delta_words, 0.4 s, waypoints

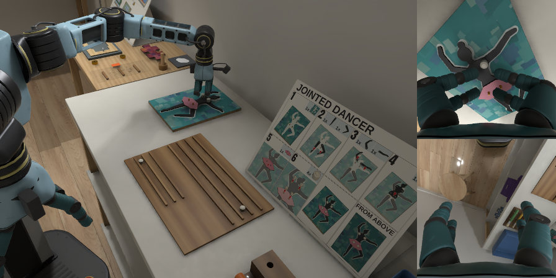R -227 411 290, 0 100 0, 61 0 80, 112, tips 19 -66 131, 19 66 131, -19 66 131, -19 -66 131. L -4 666 1107, 0 100 0, -12 0 -99, 20, tips 19 18 109, 19 -18 109, -19 -18 109, -19 18 109. Base. Camera 711, 1 62 79, 100 -2 0

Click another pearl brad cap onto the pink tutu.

R right 0 tipaway 0 L right 24 up 24 near 141 tipaway 0 open 1t500501500i500500500m500500500r500500500 B500500500
